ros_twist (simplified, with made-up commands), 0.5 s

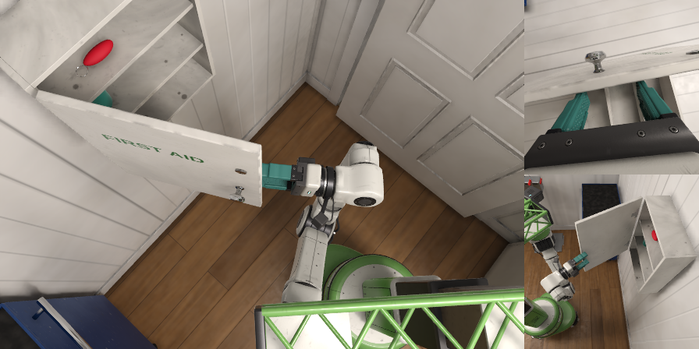R 388 -327 1448, 99 -16 5, -5 0 100, 74. Camera 394 -108 2309, -1 -25 -97, -100 6 0

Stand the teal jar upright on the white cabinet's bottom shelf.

twist: {linear: {x: 0.091, y: 0.165, z: 0.017}, angular: {x: 0.00, y: -0.06, z: 0.55}}
gripper: {position: 0.073}
